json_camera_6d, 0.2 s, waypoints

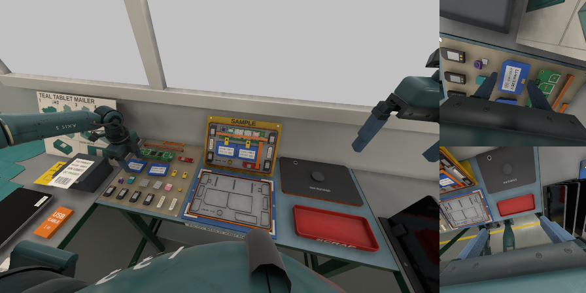R 324 5 299, 0 73 69, 98 14 -15, 110. L -339 63 636, 0 72 69, 21 -68 71, 64. Base. Head 12 43. Camera 1267, 0 -73 -69
{"right": {"position": [0.324, 0.005, 0.299], "rotation": [0.208, -0.673, 0.710, 0.978, 0.143, -0.151], "gripper": 0.110}, "left": {"position": [-0.339, 0.063, 0.636], "rotation": [-0.978, -0.147, 0.147, 0.207, -0.676, 0.707], "gripper": 0.064}, "base": [0.000, 0.000, 0.000], "head": [0.209, 0.758]}

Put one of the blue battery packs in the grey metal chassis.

{"right": {"position": [0.324, 0.005, 0.299], "rotation": [0.208, -0.673, 0.710, 0.978, 0.143, -0.151], "gripper": 0.110}, "left": {"position": [-0.339, 0.068, 0.642], "rotation": [-0.978, -0.141, 0.153, 0.208, -0.677, 0.706], "gripper": 0.064}, "base": [-0.001, 0.000, 0.000], "head": [0.209, 0.758]}
